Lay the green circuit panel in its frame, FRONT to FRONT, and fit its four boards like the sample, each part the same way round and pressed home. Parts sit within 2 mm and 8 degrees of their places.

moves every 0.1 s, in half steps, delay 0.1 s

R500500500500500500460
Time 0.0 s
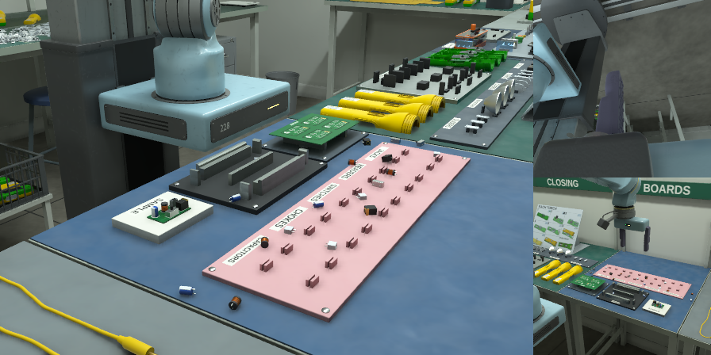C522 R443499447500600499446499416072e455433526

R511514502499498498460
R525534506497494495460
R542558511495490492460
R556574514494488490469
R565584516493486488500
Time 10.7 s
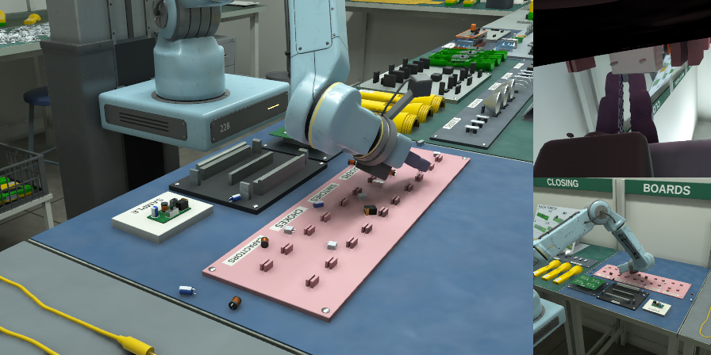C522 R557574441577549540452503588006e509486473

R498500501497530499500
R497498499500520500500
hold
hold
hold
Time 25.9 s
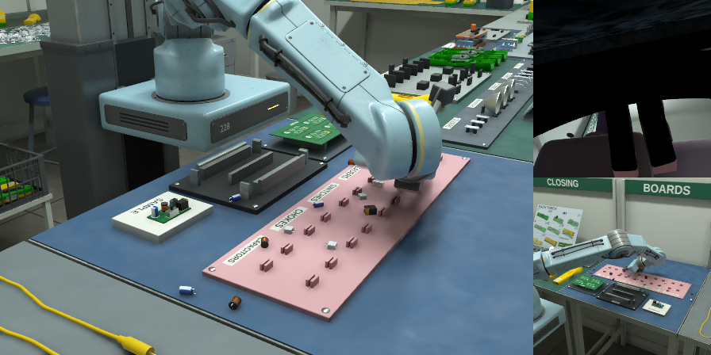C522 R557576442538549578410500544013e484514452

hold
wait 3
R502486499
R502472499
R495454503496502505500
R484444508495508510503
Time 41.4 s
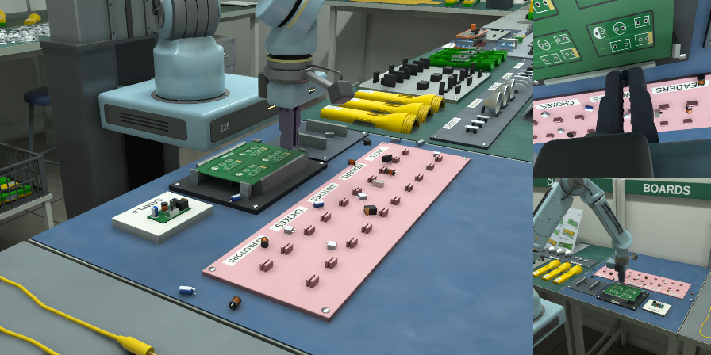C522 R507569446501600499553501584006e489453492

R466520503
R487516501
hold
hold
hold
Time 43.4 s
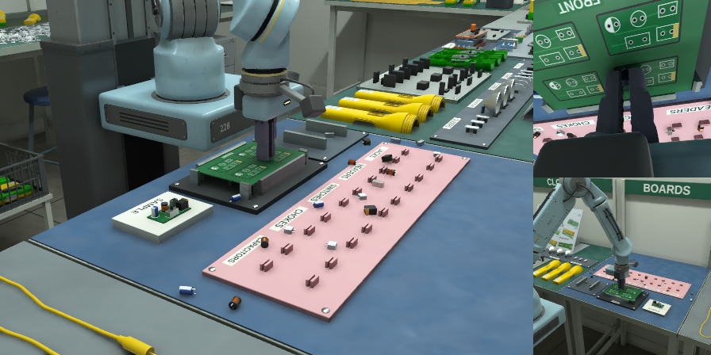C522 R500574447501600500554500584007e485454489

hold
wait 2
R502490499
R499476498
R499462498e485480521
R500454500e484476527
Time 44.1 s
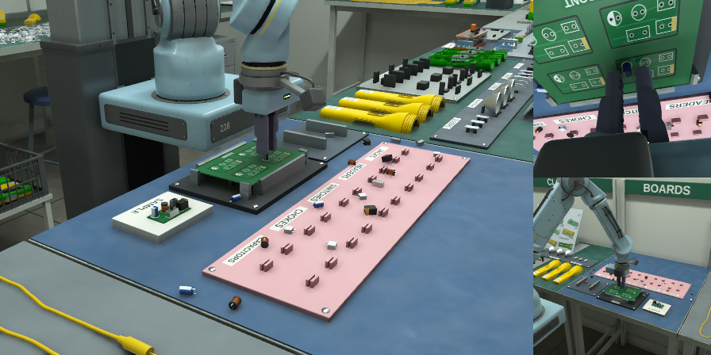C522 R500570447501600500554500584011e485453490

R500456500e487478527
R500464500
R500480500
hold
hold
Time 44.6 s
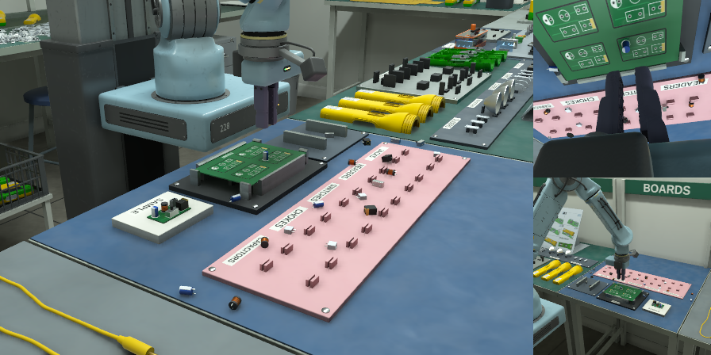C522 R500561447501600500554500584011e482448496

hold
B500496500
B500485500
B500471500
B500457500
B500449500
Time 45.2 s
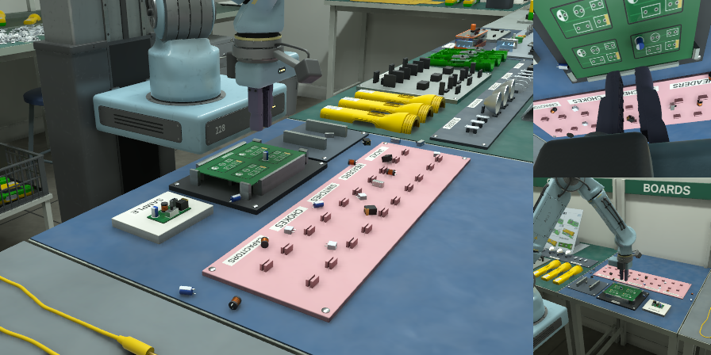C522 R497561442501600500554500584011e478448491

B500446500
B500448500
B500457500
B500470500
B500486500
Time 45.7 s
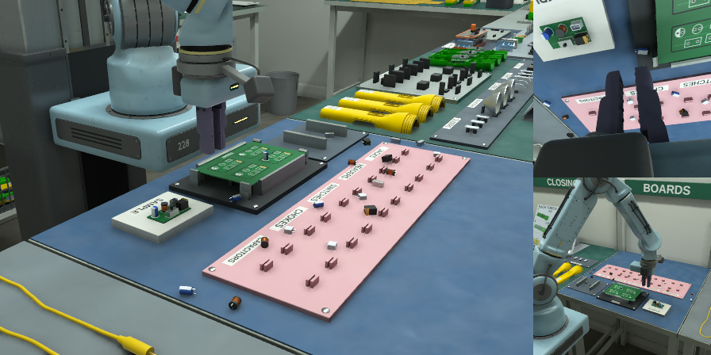C522 R482561419501600500554499584011e464448468

hold
hold
hold
hold
hold
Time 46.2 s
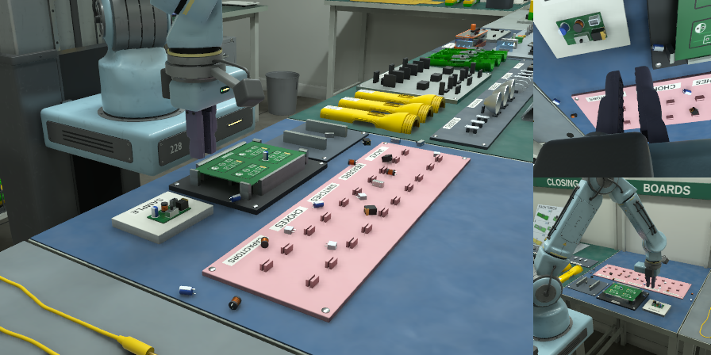C522 R480561416501600500554500584011e462448465

R522504486504496507504
R545508469510492515500
R569514456515488524500
R577514449515486528500
R583516445515486531500
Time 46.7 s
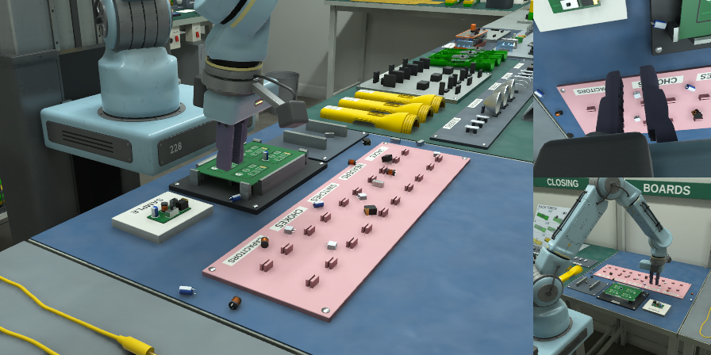C522 R491563409488599507549499587015e471454460

R585518447515486531500
R578516451514486529500e574596460
R570516453510486527500
R562516456509488525500
R558522461508490523500
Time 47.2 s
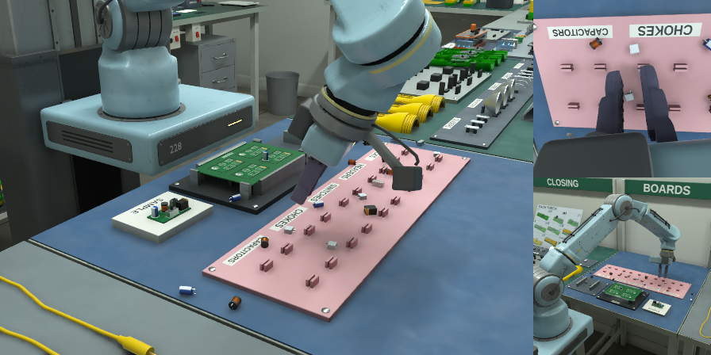C522 R512567396460591515537500593015e493479450

R548526467507490519500
R529532479504492514500
R510530489503496508500
R502520496
hold
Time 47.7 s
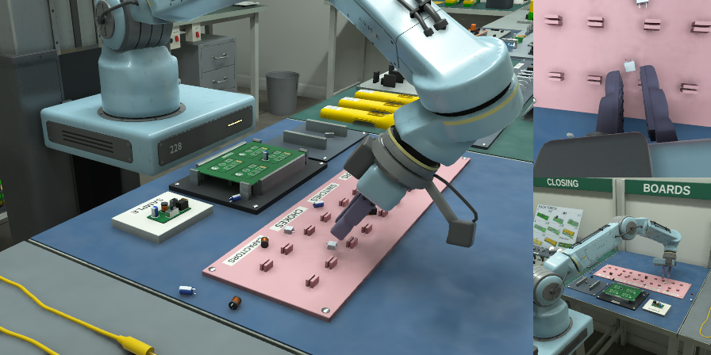C522 R521574390447583517531500595015e504503445

hold
hold
R496508500498498501500
R492514503
R493516504
R495514503
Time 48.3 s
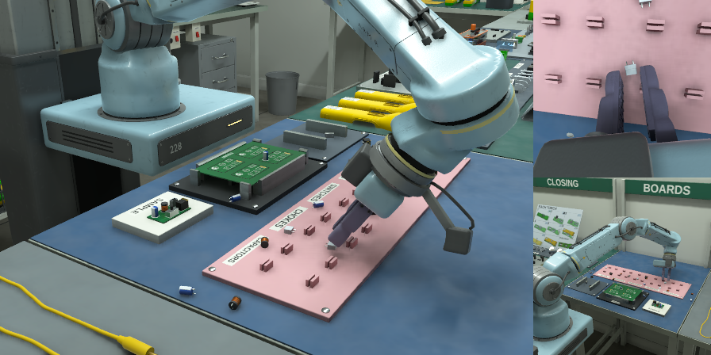C522 R520576390447583516530501595015e504503445

hold
R498504501
hold
R500500500500500500485
hold
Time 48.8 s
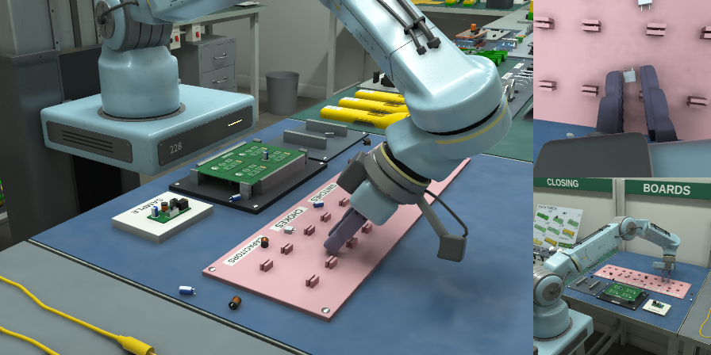C522 R519578391447583515530501595015e504503445

hold
hold
hold
hold
hold
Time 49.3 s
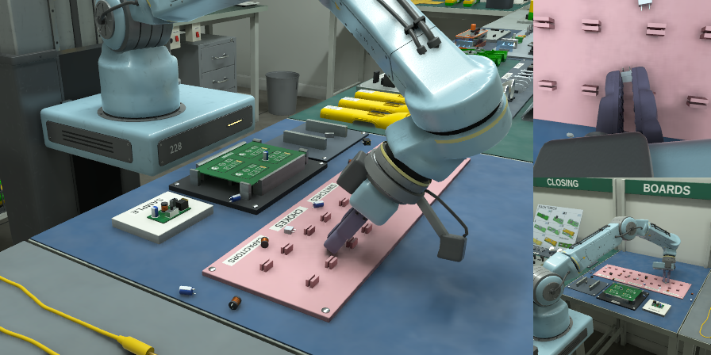C522 R519578391447583515530501595008e504503445

hold
R500490500
R501482502501500497500
R507474512495502484500
R516474521491504470500
R524478530486508459500
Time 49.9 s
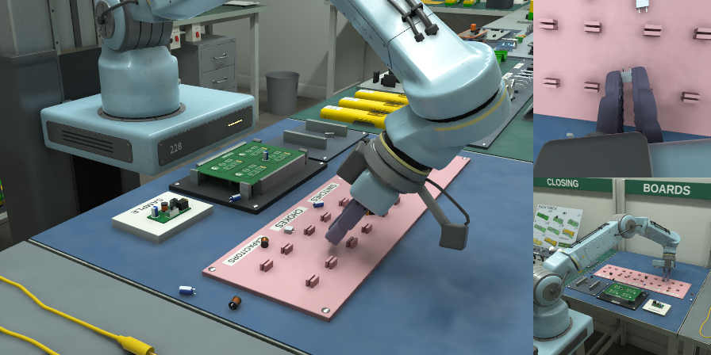C522 R520575392451586515530501595008e503498446

R527488535483510451500e448400523
R528492537481510451500e443406522
R528494537480508449500
R530498536480508449500
R529498534479508452500
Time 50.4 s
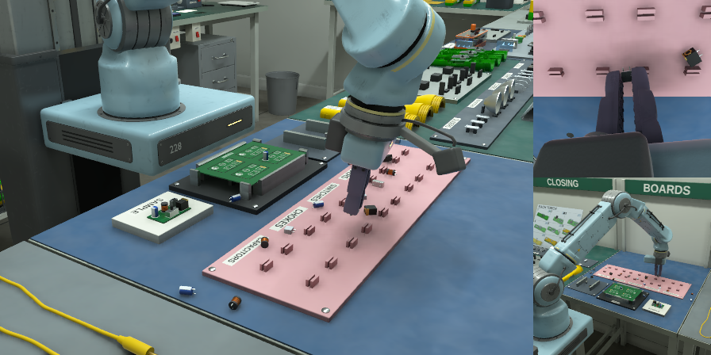C522 R527572401492600502538501592008e491473452

R528498532478508455500
R526500531478508455500
R525500532477508456500
R524500530478506457500
R524500530476506458500
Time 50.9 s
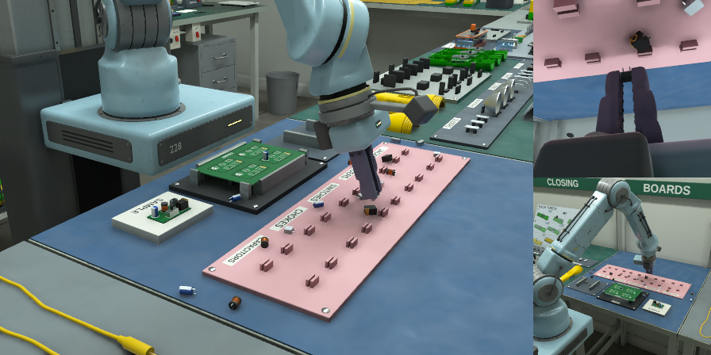C522 R534571410534592482546500589008e477462454

R522500527477506460500
R524502527477506460500e459530455
R524504527477506460500e476540454
R524506527478506465500e481554448
R517512520483504473500e480560446
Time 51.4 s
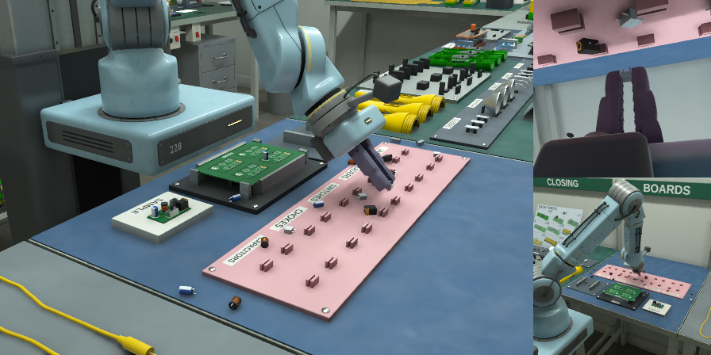C522 R540572418562569463552499585008e466467444

R510518512489504483500e482560452
R506514506495502492500
hold
hold
R499500498
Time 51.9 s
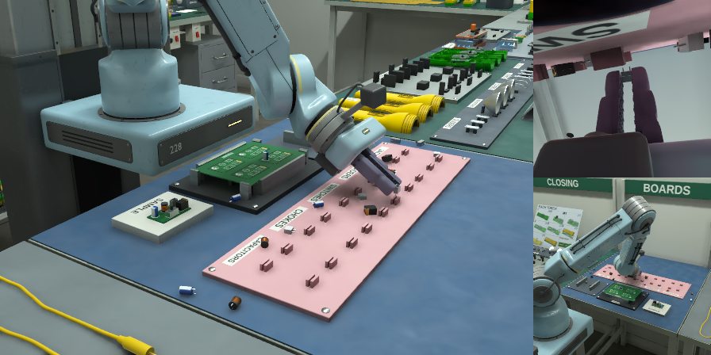C522 R542575422570556455554499584008e462478434

hold
R499504498497500499500
R498506501e491518486
R498508501497500499500e487522482
R499508498e489520486
hold
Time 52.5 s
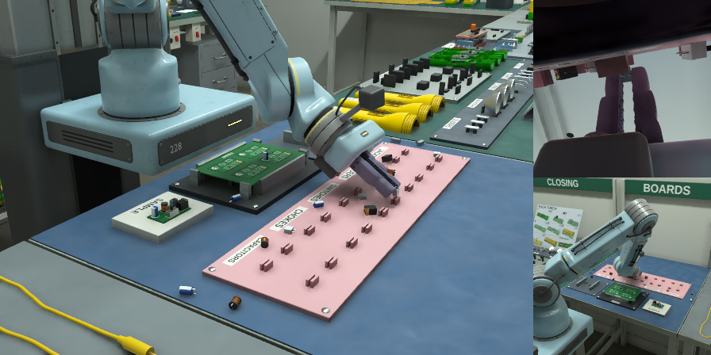C522 R542576421570555454555500584008e461481432

R500502500
hold
hold
R500500500500500500510
R499500498500500500507
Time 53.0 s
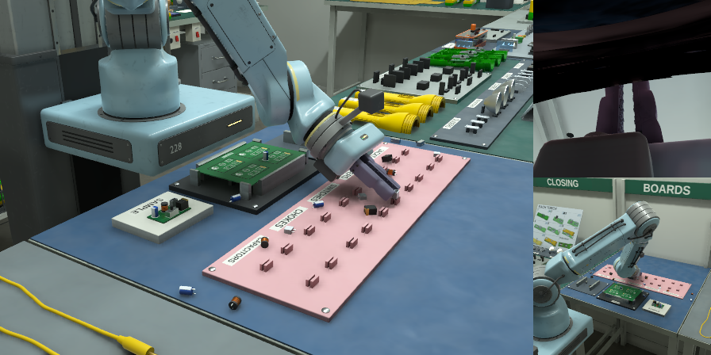C522 R542577421570554454554501584008e460482431

hold
hold
hold
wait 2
R499498498506500510500
R499498498513500520500
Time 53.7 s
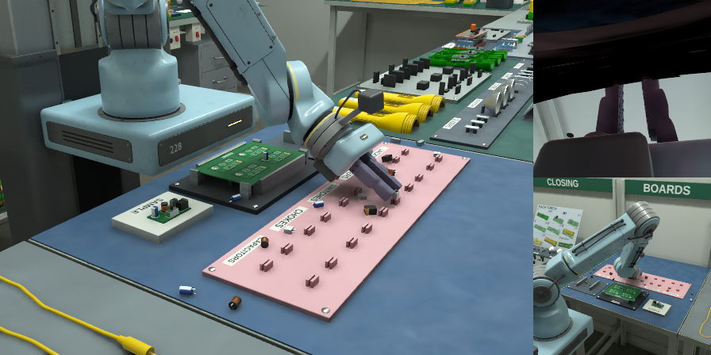C522 R542577421570555454554501584016e460482431

R502498499519500530500
R500500500524500537500
R501498502524500534500
R501498502520500528500
R500500500518500524500
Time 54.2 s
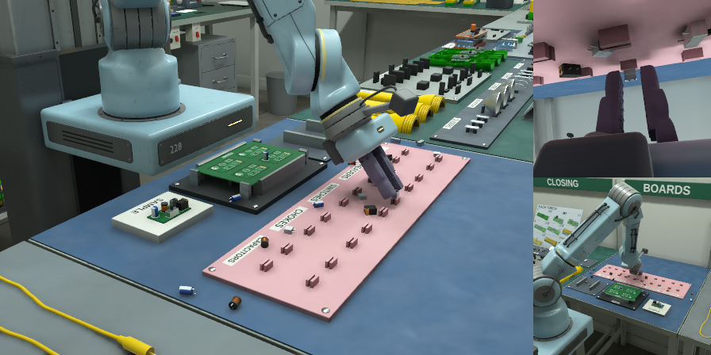C522 R542576421551580467554501584016e471468445

R500500500515500524500
R503500501515500524500
R502500499515502524500
R502500499517502523500
R500500500517500523500
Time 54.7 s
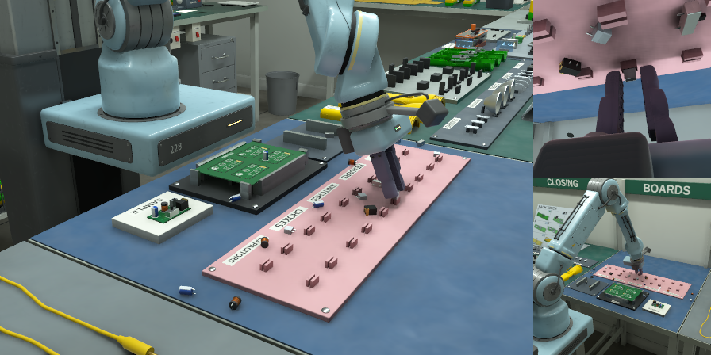C522 R543576421532592479554500584015e491463464

R499500498517500527500
R500502500520500532500
R500502500520502532500
R497500499518502529500
R497500499512502519500
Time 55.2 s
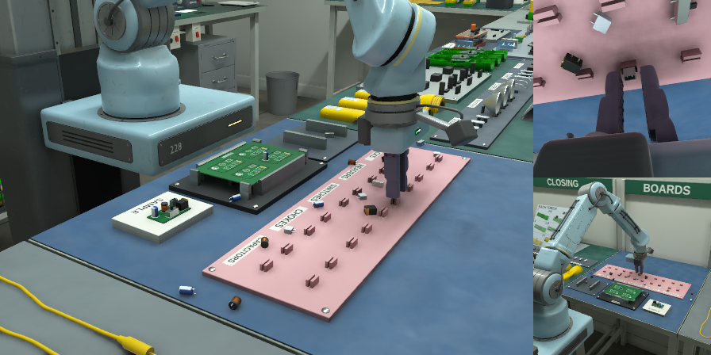C522 R543576421507600496554500584015e508470475

R500500500505500508500
R500500500
hold
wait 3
R501502502
hold
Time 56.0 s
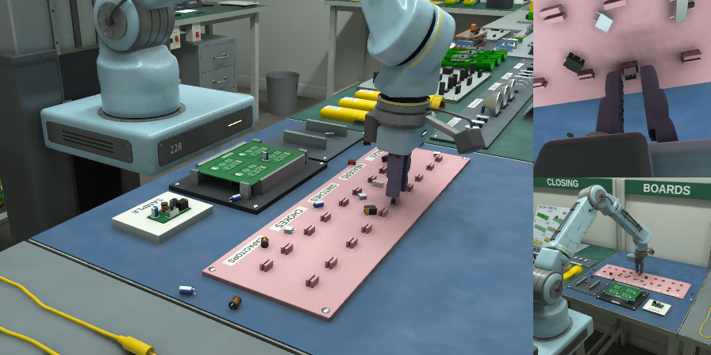C522 R543576421501600500554500584015e511473475

hold
hold
R500502500
R501506502
hold
hold
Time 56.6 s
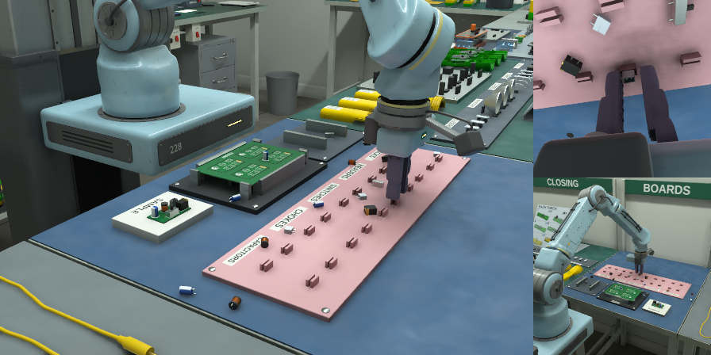C522 R543577421500600500554500584015e511474475

R500498500500500500484
hold
hold
hold
hold
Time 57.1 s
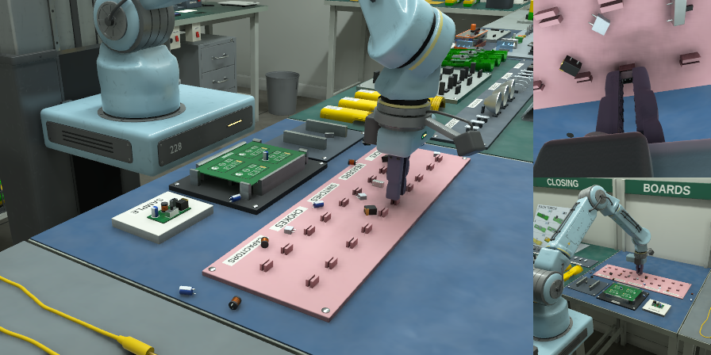C522 R543577421500600500554500584009e511474475

hold
hold
hold
R500492500
R497482502
R478472509
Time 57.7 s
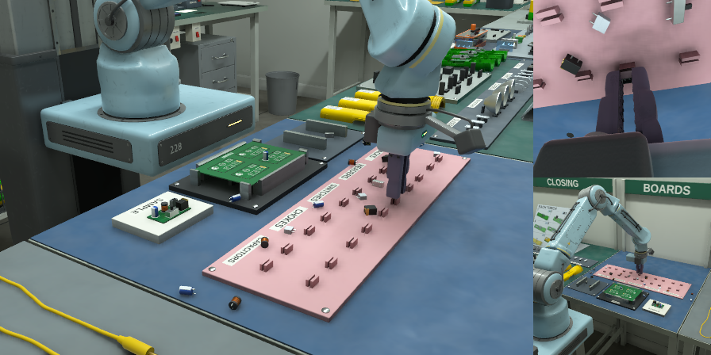C522 R543576421501600500554500584008e511473476

R455470519
R429474530
R410484538
R401492541e443446508
R397494544
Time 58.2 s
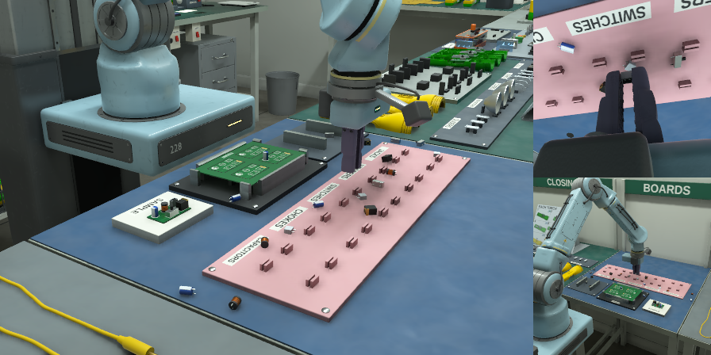C522 R526570428501600499554500584008e503462480

R399496543
R404496542
R416500536
R431504529
R453514520
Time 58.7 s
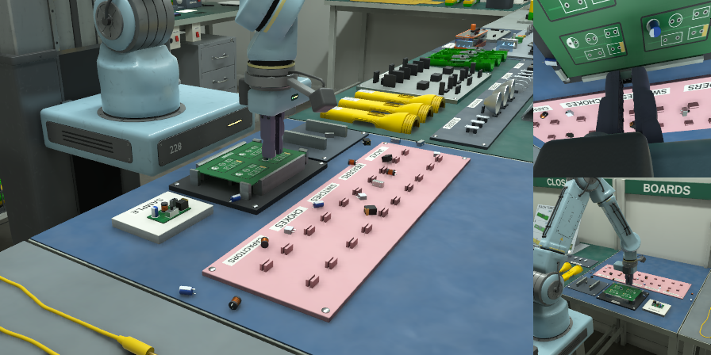C522 R501569439501600499554500584008e488450481

R471520511
R489516505
hold
hold
hold
hold
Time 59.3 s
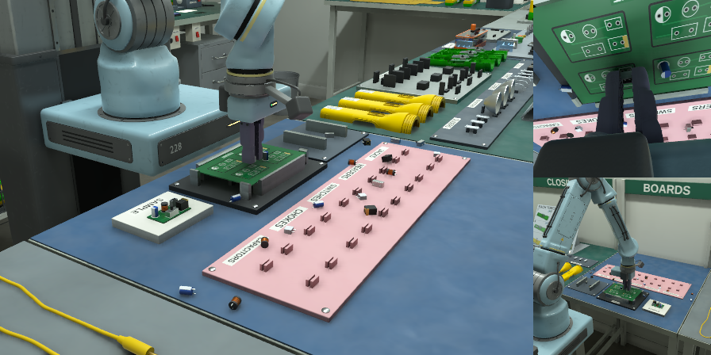C522 R495572441500600499554500584008e485450479

hold
R499502498500502500500
hold
R499504498
R500506500
R500506500
R500506500
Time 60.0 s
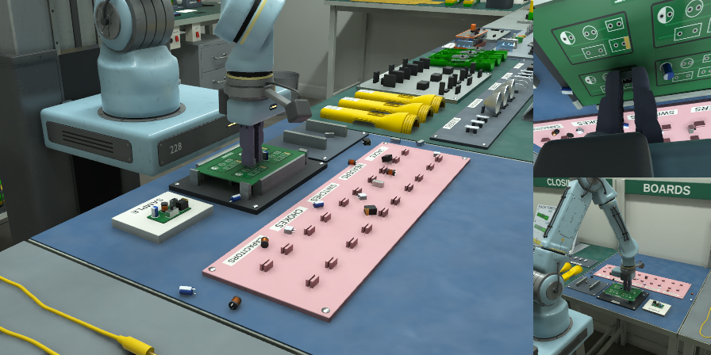C522 R495573440500600499555500584008e485450478

R500506500
R500508500
hold
R500500500
hold
hold
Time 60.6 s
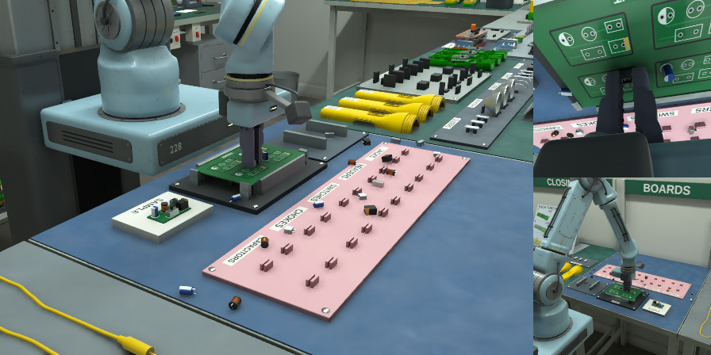C522 R495574440500600500555500584008e486451478

hold
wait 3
R500500500500500500510
R500500500500500500505
hold
hold
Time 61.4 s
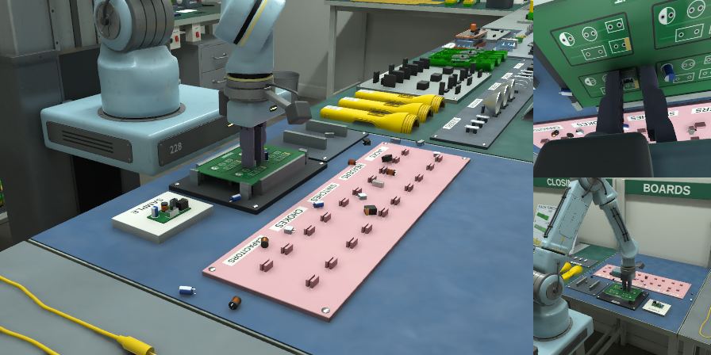C522 R495574440500600499555500584019e486451478

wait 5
R499500498
hold
hold
hold
R500488500
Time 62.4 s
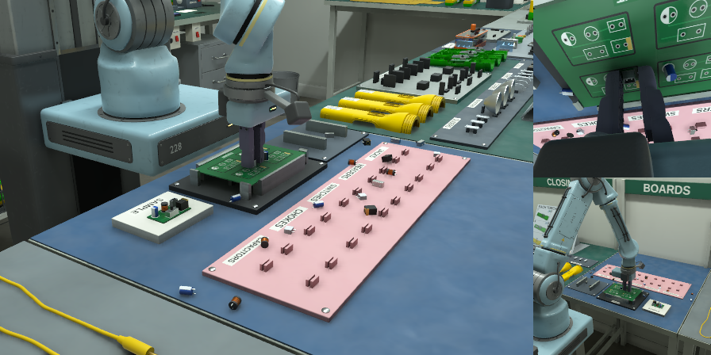C522 R495574440500600499555500584014e486451477

R502478496501498502500
R513474487504486507500
R527476476507470515500
R541482467511456524500
R550492459510448531500
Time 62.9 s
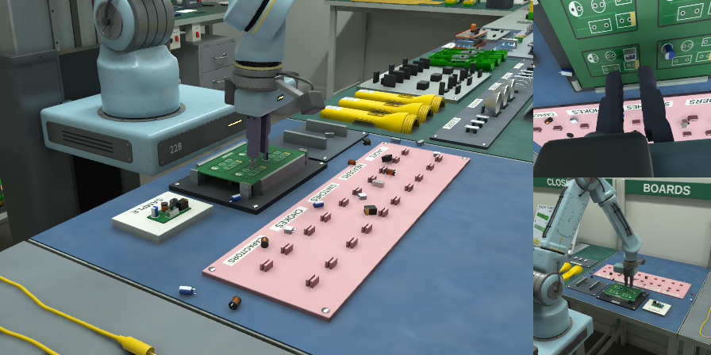C522 R498569437495600502545501589014e488451481

R558500454508442535500
R557504455506442536500
R555508456502442537500
R553512457498442534500
R546516464495450529500
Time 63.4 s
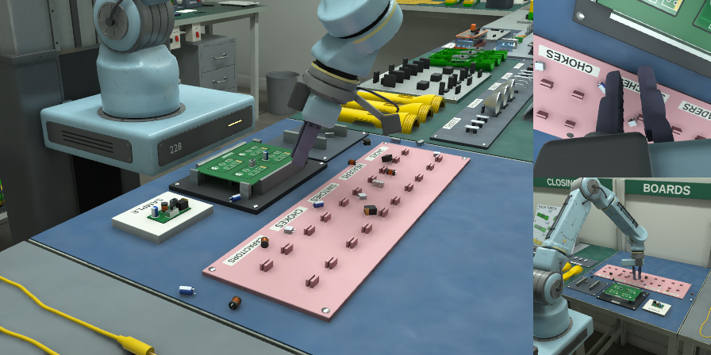C522 R513568426463593497493501600014e507465481

R535518469493460523500
R520526476494472516500
R506528484496482509500
R499520491498492504500
R501506497
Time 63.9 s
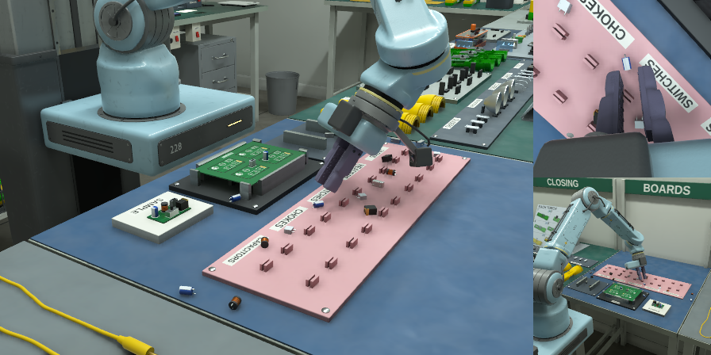C522 R520574419450584478461500592014e518477483

hold
hold
R496508500
R493516500
R492518498500498500500
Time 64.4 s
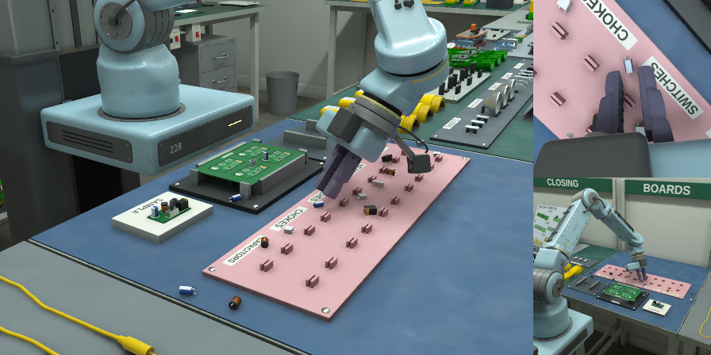C522 R520576418450583477460501592014e518478483

R492514498
hold
hold
R500500500
R500500500500500500486
hold
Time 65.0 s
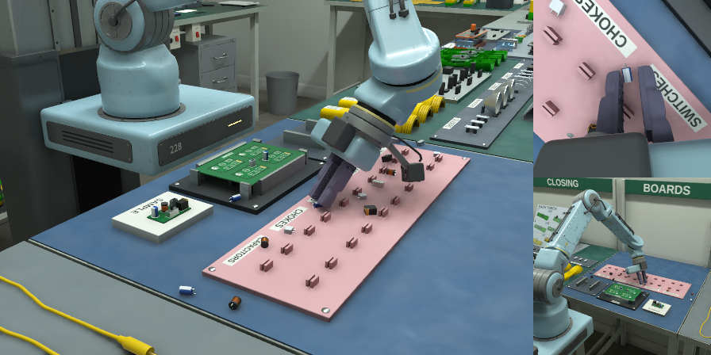C522 R519578418450583477459501591014e519479483

hold
hold
hold
hold
hold
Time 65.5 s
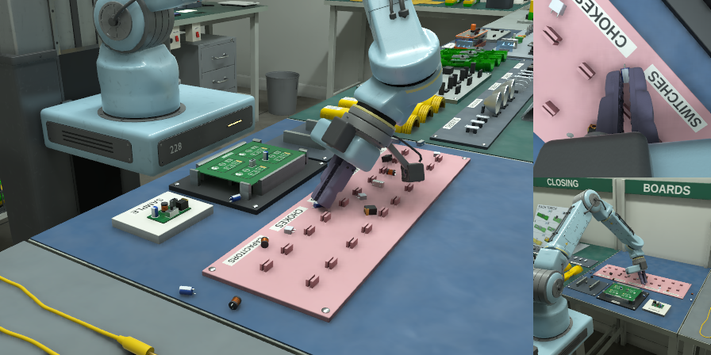C522 R519578418450583477459501591006e519479483

hold
R500492500
R500482500501500497500
R503474501504496488500
R506474501511490476500e446444478
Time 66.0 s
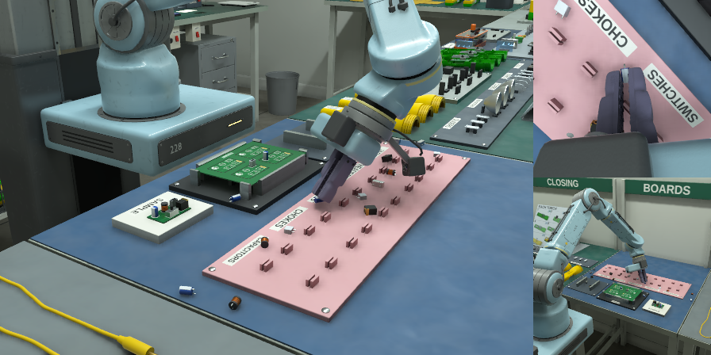C522 R519576418452584477459501591006e518478483

R506480501520484464500e421434458
R507488500525480453500
R511492502528480451500
R511494502531480452500e406466434
R509498504534478453500e420484437
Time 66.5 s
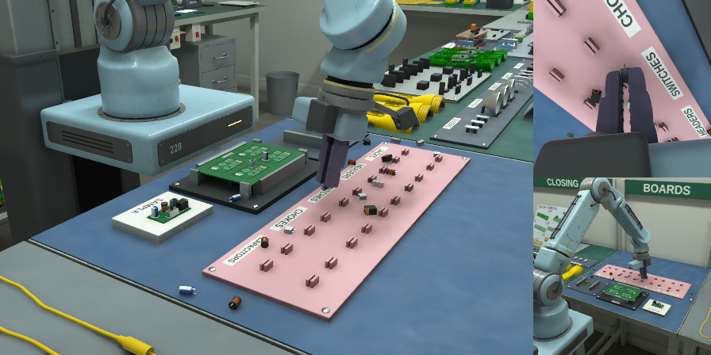C522 R521571418488599491445501584006e498463471

R511498502536478451500e426498436
R511498502537478453500
R511500502539478457500
R510500501540478458500
R510500501543480459500
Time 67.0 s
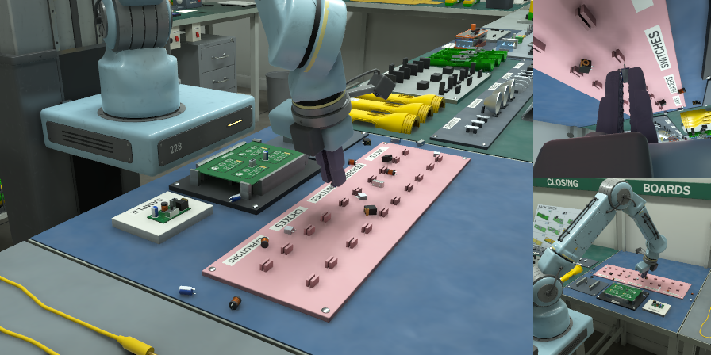C522 R523571419527593526429501571006e477463453

R511500502544480461500
R511502502543480463500
R508504502538482471500
R506508501533486477500
R506514501523490483500
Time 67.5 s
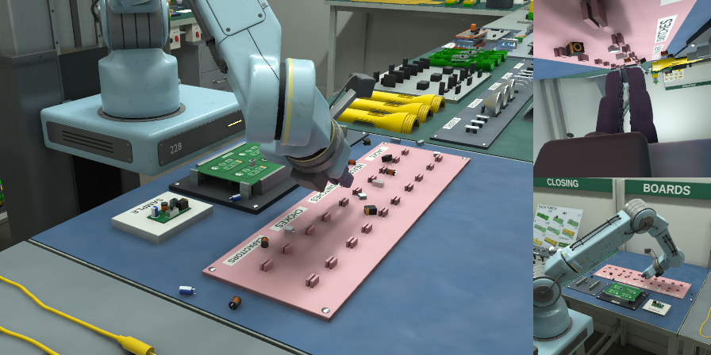C522 R526571420544565563418500557006e464481433

R504520502512494490500
R501516502
hold
hold
hold
R500502500501500497500
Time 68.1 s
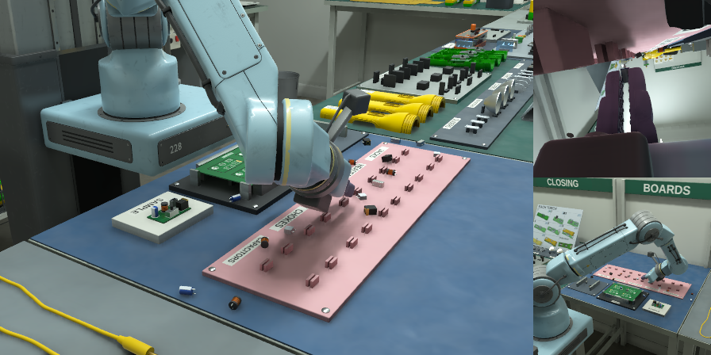C522 R526574420545556569416501554006e462490428

R500506500498498494500
R500510500
R500508500
R500504500
hold
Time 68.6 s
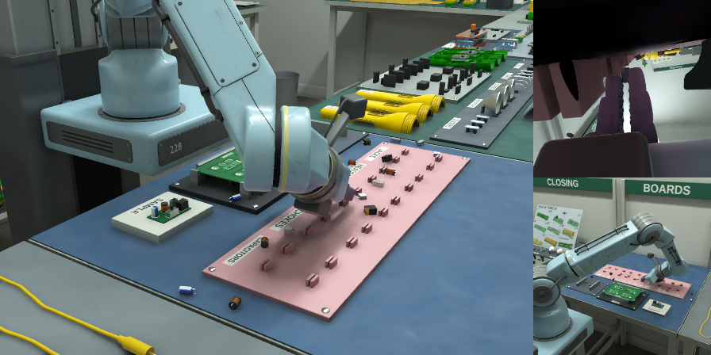C522 R526576420546555569415504553006e462491427

hold
R502500499500500500510
R503500498502500499507
hold
hold
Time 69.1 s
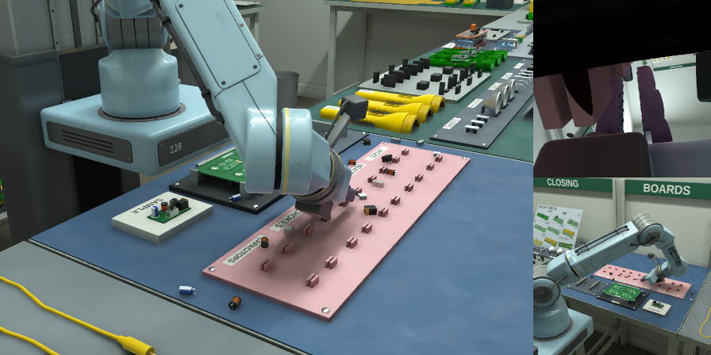C522 R527576420546555570415503553013e462492427

hold
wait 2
R500498500490500506500
R500496500480500513500
R502496503468500520500
R500502500459502526500
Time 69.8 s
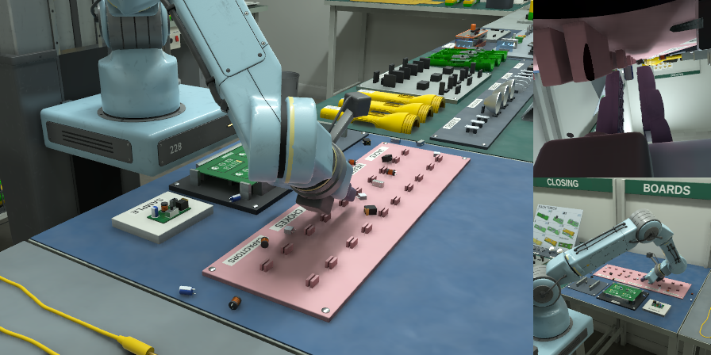C522 R527575420544562566415504553013e464488429

R503500501453502530500
R500500500452502533500
R501500502451502535500
R501502502453502534500
R501502502458502531500
